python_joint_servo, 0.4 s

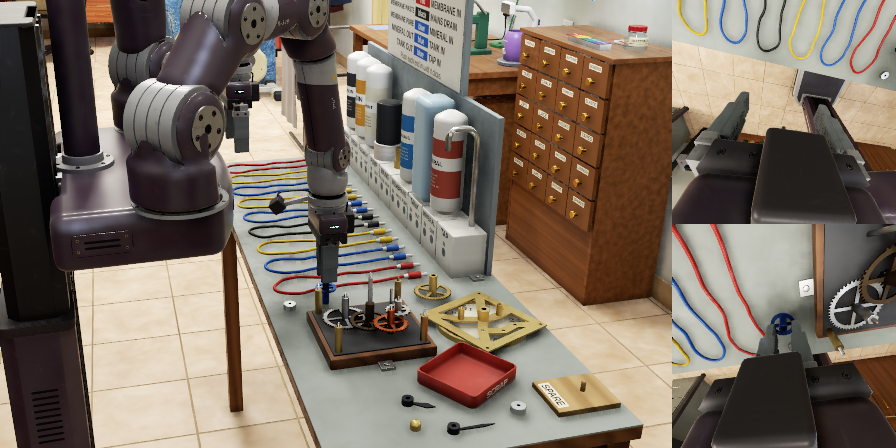R joints -41 43 35 89 0 14 43, 338 54 64, 0 0 -100, -4 -100 0, 22. L joints 43 -6 41 121 0 24 -44, 238 356 235, 0 -1 -100, -1 -100 1, 94. Torso joints 782. Base. Camera -47 -1241 711, 27 88 -38, 96 -29 1
right.servo_j([-0.716, 0.743, 0.612, 1.546, 0.003, 0.243, 0.755])
right.gripper.move(0.022)
left.servo_j([0.755, -0.099, 0.711, 2.119, 0.003, 0.417, -0.766])
left.gripper.move(0.094)
torso.move(0.782)
base.move(0.000, 0.000, 0.000)

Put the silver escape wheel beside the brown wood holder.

right.servo_j([-0.540, 0.568, 0.593, 1.667, 0.006, 0.315, 0.576])
